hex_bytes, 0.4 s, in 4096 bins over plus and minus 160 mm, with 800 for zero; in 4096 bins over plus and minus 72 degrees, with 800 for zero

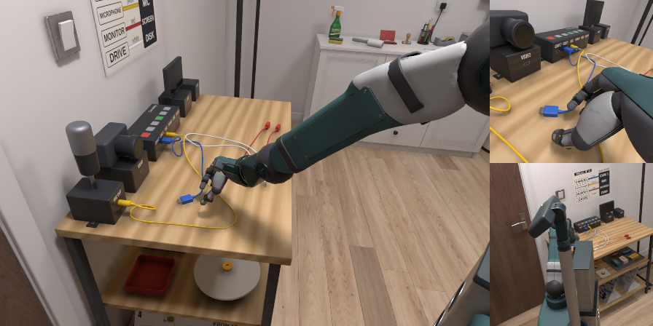R -74 470 579, -56 83 -4, -15 -6 99, 22, tips 15 21 124, 15 73 125, 7 44 74. Base. Camera 525, 3 55 83, 100 -5 0

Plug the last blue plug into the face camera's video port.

87D8708148B26AF716C50800800800800800800800800800800800800
